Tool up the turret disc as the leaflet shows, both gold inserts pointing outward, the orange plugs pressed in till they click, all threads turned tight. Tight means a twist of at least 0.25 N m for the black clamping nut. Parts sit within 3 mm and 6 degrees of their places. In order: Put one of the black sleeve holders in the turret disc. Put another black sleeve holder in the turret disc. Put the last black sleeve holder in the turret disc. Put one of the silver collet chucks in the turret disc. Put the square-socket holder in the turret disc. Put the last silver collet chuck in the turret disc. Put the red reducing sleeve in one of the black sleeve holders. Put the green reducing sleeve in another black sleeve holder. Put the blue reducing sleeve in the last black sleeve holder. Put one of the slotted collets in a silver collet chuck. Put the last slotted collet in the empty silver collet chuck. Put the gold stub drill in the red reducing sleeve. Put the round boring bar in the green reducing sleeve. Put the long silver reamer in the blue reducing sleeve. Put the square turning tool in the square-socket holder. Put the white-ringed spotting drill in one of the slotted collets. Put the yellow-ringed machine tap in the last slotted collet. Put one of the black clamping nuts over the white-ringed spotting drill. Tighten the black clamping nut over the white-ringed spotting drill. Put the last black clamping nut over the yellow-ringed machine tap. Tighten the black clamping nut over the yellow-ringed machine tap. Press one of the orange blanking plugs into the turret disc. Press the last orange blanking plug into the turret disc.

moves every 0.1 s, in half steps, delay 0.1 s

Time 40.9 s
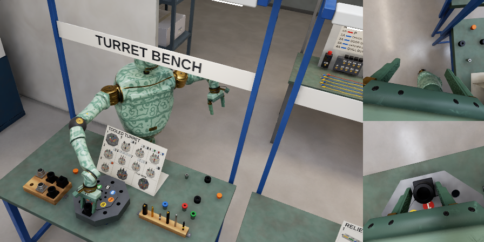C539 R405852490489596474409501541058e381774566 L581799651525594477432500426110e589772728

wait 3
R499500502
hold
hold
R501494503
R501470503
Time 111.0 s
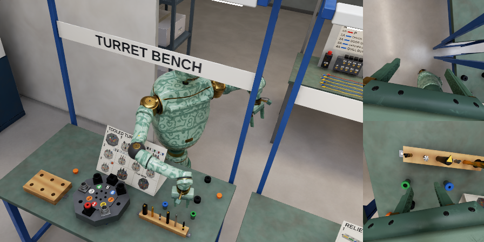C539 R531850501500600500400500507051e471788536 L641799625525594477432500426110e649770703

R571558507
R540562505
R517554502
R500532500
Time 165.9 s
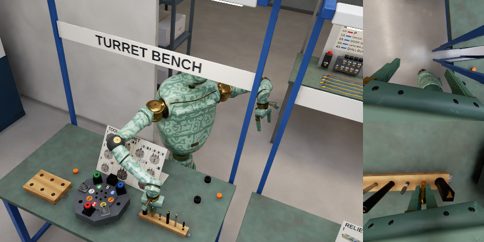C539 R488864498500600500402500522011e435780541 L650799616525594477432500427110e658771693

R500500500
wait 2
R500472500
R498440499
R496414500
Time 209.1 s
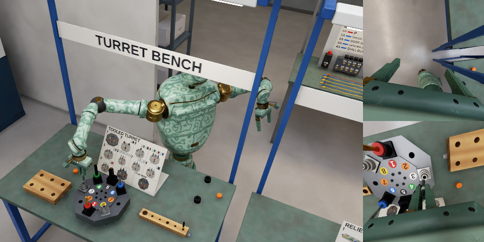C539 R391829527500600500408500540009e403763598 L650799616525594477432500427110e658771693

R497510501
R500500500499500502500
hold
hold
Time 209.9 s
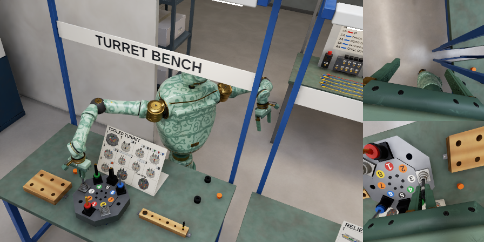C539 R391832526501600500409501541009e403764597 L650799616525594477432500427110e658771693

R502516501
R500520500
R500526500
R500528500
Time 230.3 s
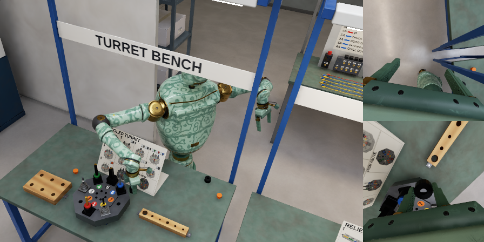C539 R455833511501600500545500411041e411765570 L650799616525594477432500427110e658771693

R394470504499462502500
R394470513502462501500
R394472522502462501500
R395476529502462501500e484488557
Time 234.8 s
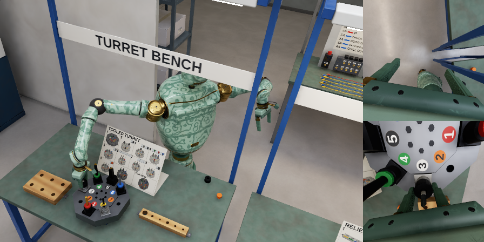C539 R391846527500600500456500410041e405758590 L650799616525594477432500427110e658771693

R501500498500616500500
R501498498497616501500
R502498496499614502500
R502498496500616500500
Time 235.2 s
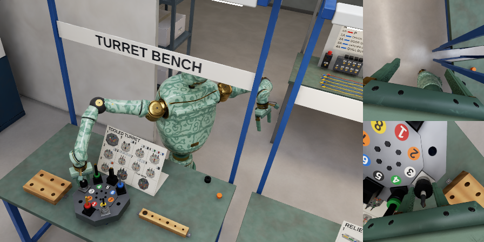C539 R391846527500600501404501473041e406754587 L650799616525594477432500427110e658771693

R502498496498616499500
R502498496497614501500e508482488
R502498496499614502500
R502498496498614499500
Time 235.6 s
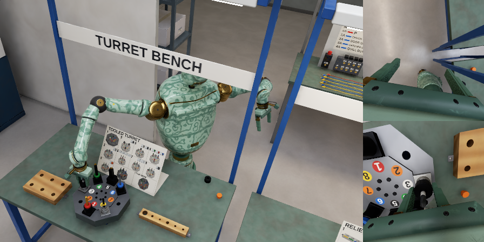C539 R391847527501600501416500554041e408750583 L650799616525594477432500427110e658771693

R502498496498614499500
R502498496497616501500
R502496496499616502500
R502496496498614499500
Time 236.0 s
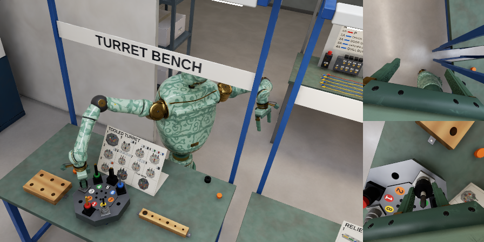C539 R391847527501600501483500598041e411746579 L650799616525594477432500427110e658771693

R500496496498614499500e509488487
R500496496497616501500e502496496
R502498496497616501500e502496501
R502498496497610501500e501498503
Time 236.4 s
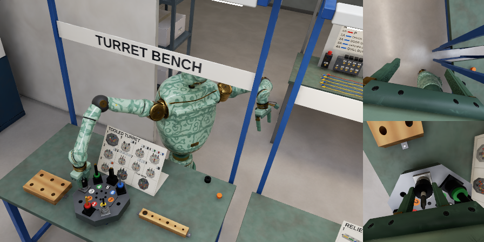C539 R391847527502600500561499579041e412744577 L650799616525594477432500427110e658771693

R502496496498568499500
R502496496498526499500
hold
hold
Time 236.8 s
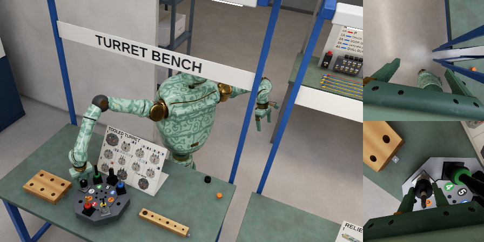C539 R391847527502600499582499557041e413744577 L650799616525594477432500427110e658771693

R500498500500500500500
hold
hold
hold
R500498500500500500500
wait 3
R500498500500492500510
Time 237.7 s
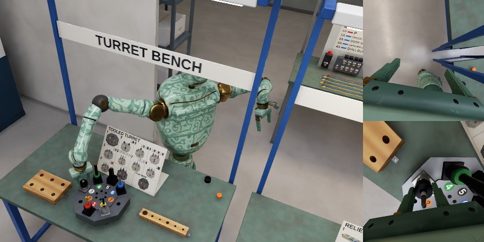C539 R391847527502600500583499556041e413744577 L650799616525594477432500427110e658771693

R501498498500454500500
R501498498500412500500
R501500498500390500500
R500500500500388500500
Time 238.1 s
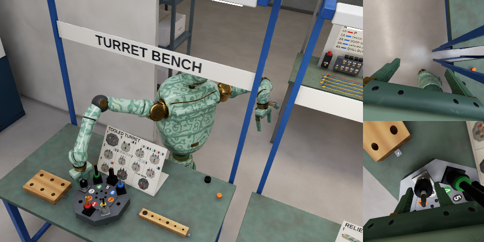C539 R391846526502600500552499585051e410747580 L650799616525594477432500427110e658771693

R499500502500388500500
R499500502502386501500
R500500500502386501500
R502500501500386500500
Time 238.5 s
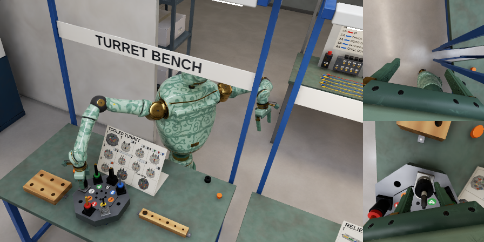C539 R391846526501600500473500596051e408751584 L650799616525594477432500427110e658771693

R501500503500388500500
R499500502500388500500e489524517
R499500502502386501500
R499500502502388501500
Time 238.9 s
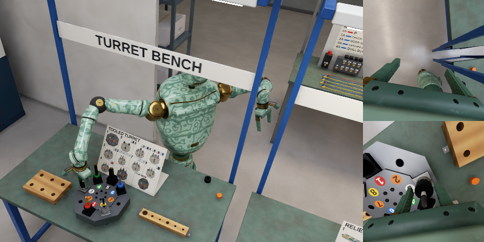C539 R391846526501600500411501546051e406755588 L650799616525594477432500427110e658771693

R500500500500388500500
R500500500500388500500e492524516
R500500500500388500500
R499500502500388500500
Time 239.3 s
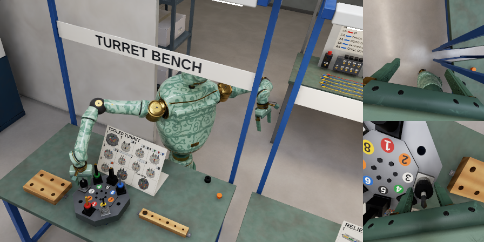C539 R391846526500600500406500467051e404760591 L650799616525594477432500427110e658771693

R499502502502386501500
R502500501502386501500e494528511
R502500501501386498500
R499500502501388498500
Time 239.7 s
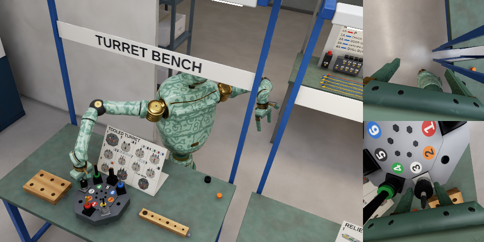C539 R391847526500600500460500408051e403765593 L650799616525594477432500427110e658771693

R497500501500388500500
R500500500500388500500
R502500501500388500500e497526510
R500500500500388500500
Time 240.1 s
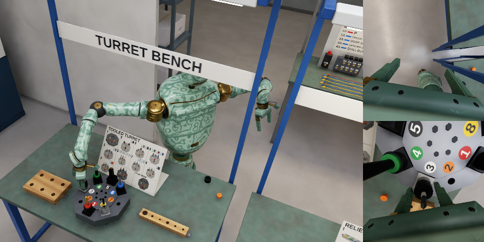C539 R391847526501600500539500408051e403769595 L650799616525594477432500427110e658771693

R500500500500386500500
R500500500500394500500
R502500501500432500500e499518506
R499500502500474500500
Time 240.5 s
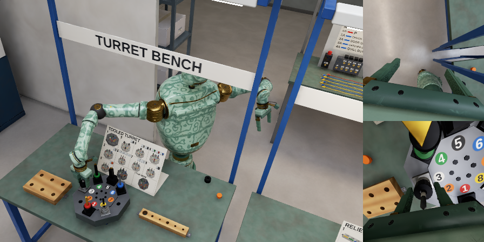C539 R391847526501600499592499461051e403773596 L650799616525594477432500427110e658771693

hold
hold
R500498500500546500460
R500498500500592500460
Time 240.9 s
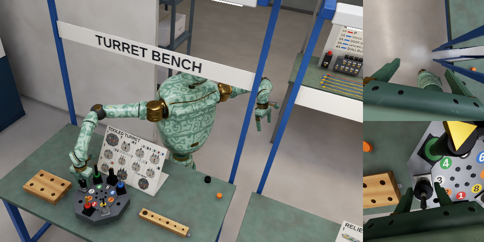C539 R391847526501600499593499463051e403773596 L650799616525594477432500427110e658771693

R500498500500612500460
R500498500500612500490e502478492
R500498500500612500490
R500498500500614500490e502482492
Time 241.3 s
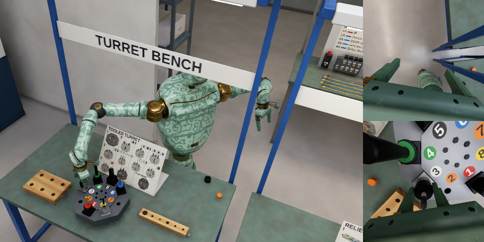C539 R391847527501600500540499408041e403768594 L650799616525594477432500427110e658771693

R500498500500614500500
R500498500499612502500
R500498500499612502500
R500498500499612502500e504482493
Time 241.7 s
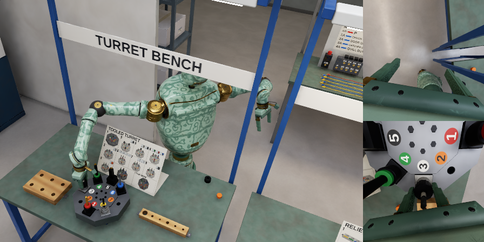C539 R391847527501600500460500408041e404763592 L650799616525594477432500427110e658771693

R500498500500614500500
R500496500497614501500
R500496500499612502500
R500496500499612502500
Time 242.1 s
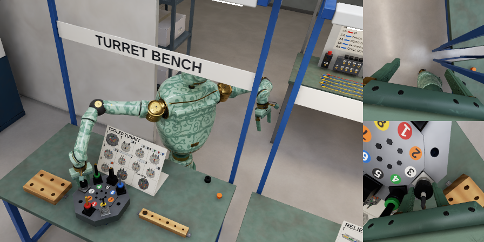C539 R391847527501600500406501467041e405758590 L650799616525594477432500427110e658771693

R501496498499612502500e506482489
R502496501499610502500
R502496501499612502500
R502496501499612502500
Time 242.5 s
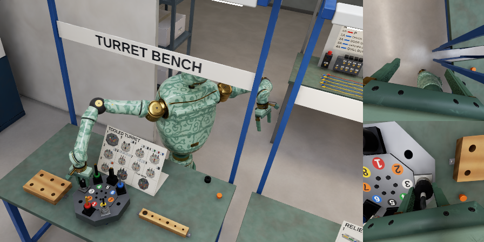C539 R391847526501600500411501545041e406754587 L650799616525594477432500427110e658771693

R503496499500612500500
R503494499500612500500
R503494499498612499500e509482487
R503494499497614501500
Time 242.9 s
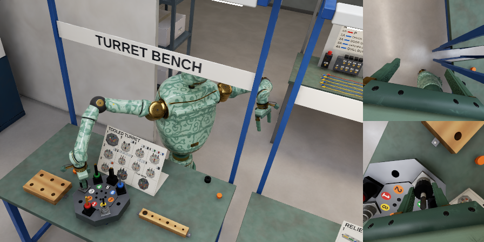C539 R391847527501600500472500596041e408750583 L650799616525594477432500427110e658771693

R503494499497612501500
R503494499498612499500
R502494496498612499500
R502494496498604499500
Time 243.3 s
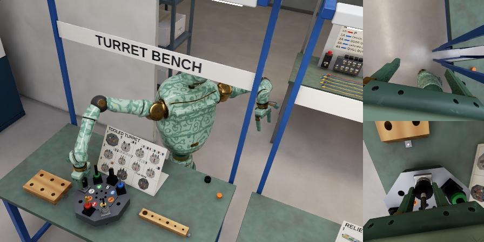C539 R391848527501600500550500586041e411746579 L650799616525594477432500427110e658771693

R502494496500568500500
hold
hold
hold
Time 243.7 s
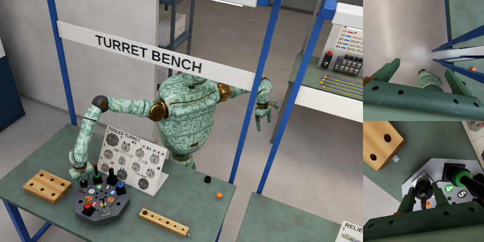C539 R391848527501600501580499560041e413744577 L650799616525594477432500427110e658771693

R500498500500500500500
hold
hold
hold
R500500500500500500500
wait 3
R501496498500452500510
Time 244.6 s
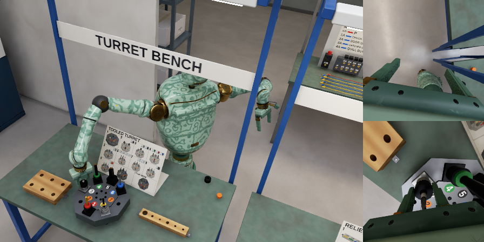C539 R391848527501600500581499559041e413745577 L650799616525594477432500427110e658771693

R502494496500408500500
R502494496500388500500
R502498501500386500500
R501500503500388500500
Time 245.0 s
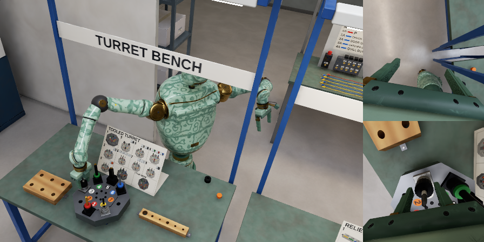C539 R391847526501600500531500595051e410747581 L650799616525594477432500427110e658771693

R499500502500388500500
R499500502502388501500
R499500502502388501500
R500500500503388499500
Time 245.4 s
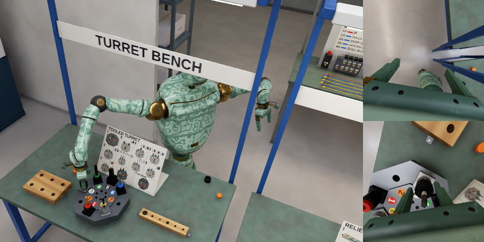C539 R391847527500600500452501588051e408751585 L650799616525594477432500427110e658771693

R500500500503386499500e488528519
R500502500500386500500
R499502502500388500500
R499500502502388501500
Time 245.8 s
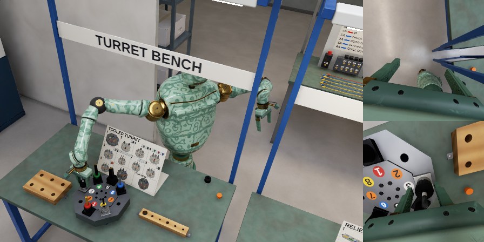C539 R391847526501600499403501525051e405756589 L650799616525594477432500427110e658771693

R500498500500388500500
R502500501500388500500
R499500502500388500500e493528514
R499500502502388501500
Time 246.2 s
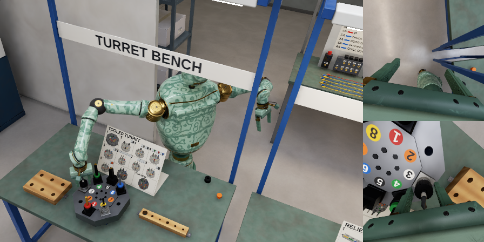C539 R391847526501600499415500447051e404761591 L650799616525594477432500427110e658771693

R499500502502388501500
R502500501500386500500
R500500500500388500500
R500500500500388500500e496526512
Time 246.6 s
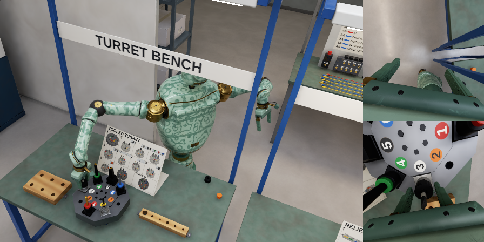C539 R391847526501600499481500402051e403765593 L650799616525594477432500427110e658771693

R499500502500388500500
R500500500500388500500
R500500500502388501500
R500500500502388501500e499524506
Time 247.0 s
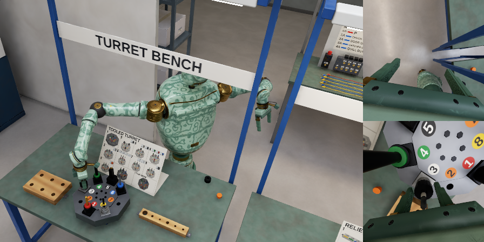C539 R391847526501600499558499419051e403769595 L650799616525594477432500427110e658771693

R500500500500394500500
R502500501501432498500
R501500503501474498500
R500500500
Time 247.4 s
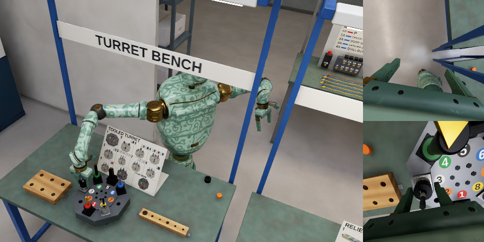C539 R391847526501600500594499466051e403773596 L650799616525594477432500427110e658771693

hold
R500500500500508500460
R500498500499546502460
R500498500499586502460e500486496
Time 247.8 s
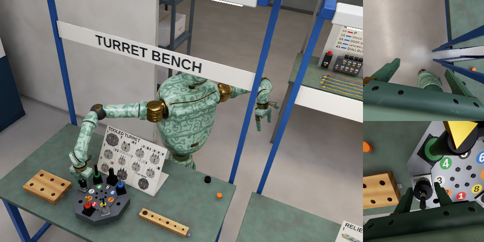C539 R391847527501600500592499461041e403772596 L650799616525594477432500427110e658771693

R500498500499608502490
R500498500500612500490
R500498500500612500490e502480492
R500498500500614500500
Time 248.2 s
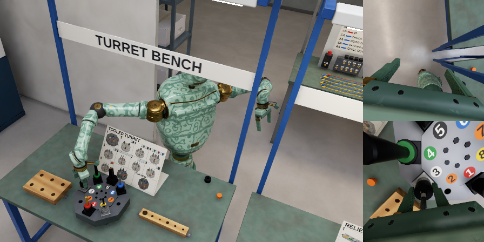C539 R391847527501600500540499408042e403768594 L650799616525594477432500427110e658771693

R500496500499612502500
R500496500499612502500
R500496500500614500500e503482490
R500496500500614500500
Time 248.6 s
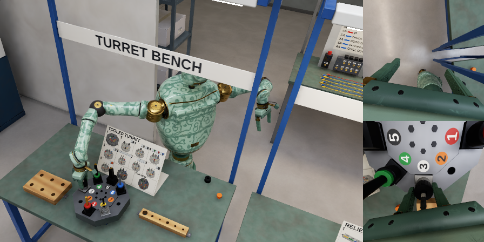C539 R391847527501600500461500408042e404763592 L650799616525594477432500427110e658771693

R500496500500614500500
R500496500500612500500
R500496500499612502500
R502494501499612502500e505484491
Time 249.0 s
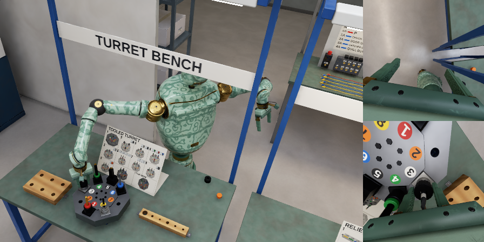C539 R391848526501600500406501466042e405758589 L650799616525594477432500427110e658771693

R502494501499612502500
R502494501497614501500
R502494501497614501500
R503494499500612500500
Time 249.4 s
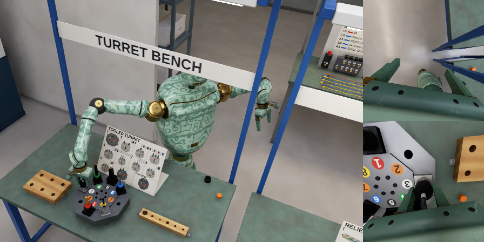C539 R391848527501600500411501545042e406754587 L650799616525594477432500427110e658771693

R503494499500614500500
R503494499498614499500
R503494499498614499500e508482488
R503494499498612499500
